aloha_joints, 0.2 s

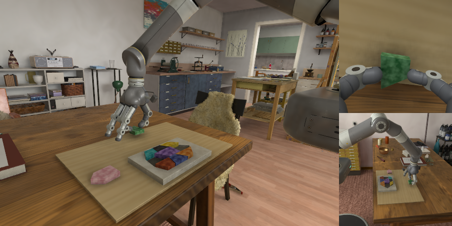R joints -3 55 20 83 -34 53 -89, 669 184 800, -1 3 -100, -23 97 4, 37, tips 0 -32 158, 30 107 170, 0 28 160, -30 106 170. Torso joints 736. Camera 42 543 1070, 73 -63 -27, -64 -77 4
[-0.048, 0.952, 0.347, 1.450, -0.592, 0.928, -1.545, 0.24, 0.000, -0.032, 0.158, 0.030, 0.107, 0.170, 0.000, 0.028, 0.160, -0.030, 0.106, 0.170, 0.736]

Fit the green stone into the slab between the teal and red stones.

[-0.089, 0.850, 0.308, 1.582, -0.520, 0.864, -1.280, 0.14, 0.000, -0.029, 0.157, 0.030, 0.099, 0.174, 0.000, 0.024, 0.159, -0.030, 0.100, 0.174, 0.736]
